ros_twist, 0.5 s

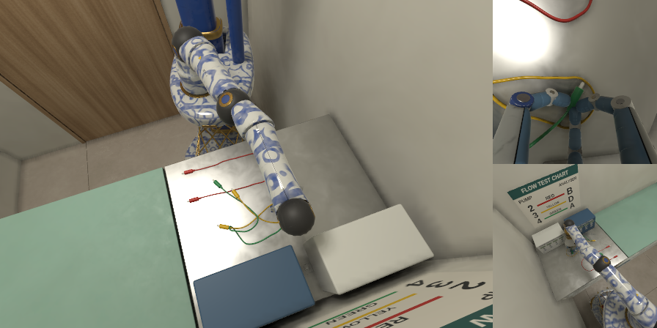R 558 327 13, -37 12 -92, -12 98 18, 7, tips 0 -16 132, 5 8 130, -8 5 130. Base. Camera 761 218 731, -43 -4 -90, 0 100 -4

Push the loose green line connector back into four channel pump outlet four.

twist: {linear: {x: -0.006, y: 0.040, z: 0.050}, angular: {x: -0.13, y: 0.03, z: -1.09}}
gripper: {position: 0.000}
thumb: {thumb_x: 0.000, thumb_y: 0.007, thumb_z: -0.004}
index: {index_x: -0.005, index_y: -0.003, index_z: -0.002}
middle: {middle_x: 0.009, middle_y: -0.005, middle_z: -0.005}
cmd_vel: {linear: {x: 0.000, y: 0.000}, angular: {z: 0.000}}
